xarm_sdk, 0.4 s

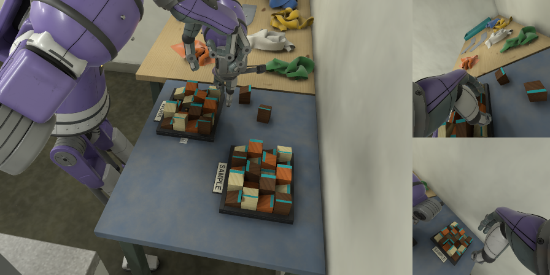R 335 -300 409, 0 0 -100, 100 0 0, 51, tips 15 14 124, 24 80 126, 6 80 125, -10 40 66. L 399 -4 102, 0 0 -100, 7 -100 0, 51, tips 15 -14 125, 24 -80 125, 7 -79 126, -10 -40 66. Base. Camera 298 -804 730, 3 70 -71, 100 -5 -1
right.set_servo_cartesian([335.3, -300.1, 409.1, 179.8, 0.0, 90.0])
right.set_gripper_position(452)
right.move_thumb(14.7, 13.8, 124.2)
right.move_index(23.6, 79.7, 125.6)
right.move_middle(5.9, 80.0, 125.1)
right.move_ring(-10.0, 39.9, 66.2)
left.set_servo_cartesian([398.6, -4.3, 101.9, -179.8, 0.2, 3.9])
left.set_gripper_position(450)
left.move_thumb(14.8, -13.8, 124.6)
left.move_index(23.7, -79.8, 125.5)
left.move_middle(6.6, -79.4, 125.6)
left.move_ring(-9.8, -40.3, 66.0)
base.move(0.0, 0.0, 0.0)

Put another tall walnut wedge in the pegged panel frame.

right.set_servo_cartesian([335.0, -300.0, 410.0, 179.7, 0.0, 90.0])
right.set_gripper_position(451)
right.move_index(23.5, 80.1, 125.6)
right.move_ring(-10.1, 39.9, 65.5)
left.set_servo_cartesian([440.6, -5.6, 102.8, -179.8, 0.0, -35.1])
left.set_gripper_position(447)
left.move_thumb(14.8, -13.7, 124.6)
left.move_index(23.6, -80.1, 125.5)
left.move_middle(6.6, -79.4, 125.5)
left.move_ring(-9.8, -40.3, 66.1)
base.move(-0.2, -0.1, 0.0)
